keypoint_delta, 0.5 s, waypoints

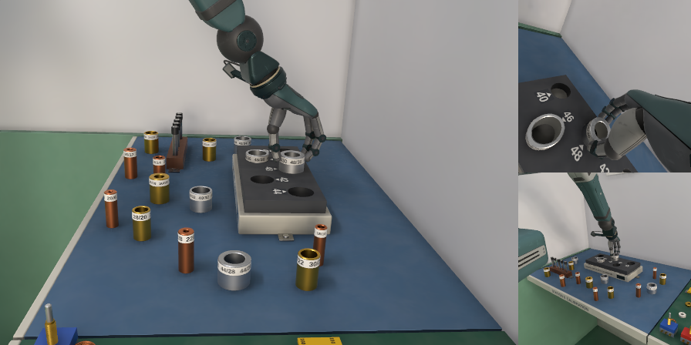R 75 269 851, 0 100 0, 95 0 33, 41, tips 16 18 124, 24 74 125, 7 75 125. Camera 356, 2 34 94, 100 -5 0

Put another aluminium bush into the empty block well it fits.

R500512502514500505486500495t500508499i500496499m500495499
